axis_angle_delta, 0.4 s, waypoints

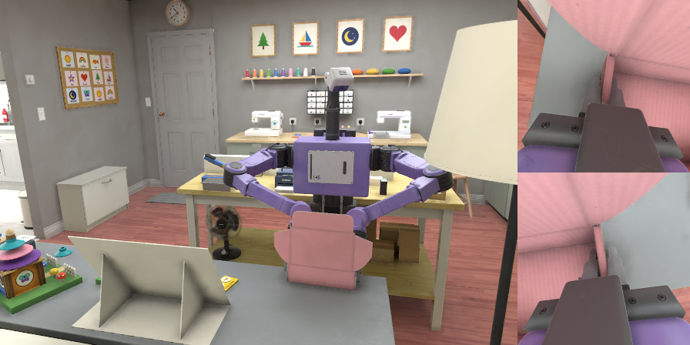R 583 -100 813, 63 -8 -77, -1 -100 9, 15. L 590 121 808, 65 -1 -76, -2 -100 0, 13. Base. Camera 1760 116 1465, -94 -25 -25, -26 97 -2

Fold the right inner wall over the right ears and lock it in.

right position: 0.1 0.1 -2.4; rotation: -0.95 -0.14 -0.28 1.6; gripper: 0.0
left position: 0.0 0.0 -0.3; rotation: -0.15 -0.90 -0.41 0.5; gripper: 0.0
base: 0.0 0.0 0.0
